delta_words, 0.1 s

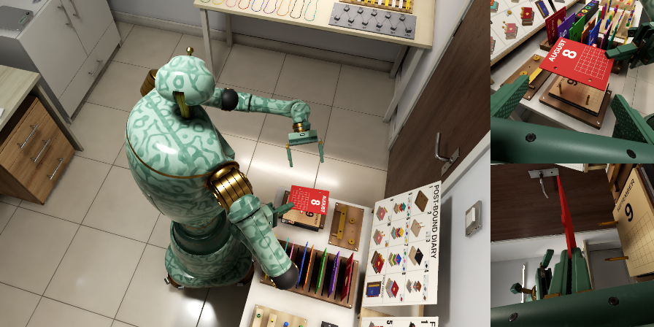R 153 1377 632, 87 5 48, 2 99 -13, 3. L 221 1320 795, 13 45 -88, -98 18 -5, 110. Base. Camera 1521, -1 86 51, 100 2 0

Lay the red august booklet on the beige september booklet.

R left 8 down 32 away 4 tipaway 3 cw 3 tipleft 2 close 3 L right 0 B500500500
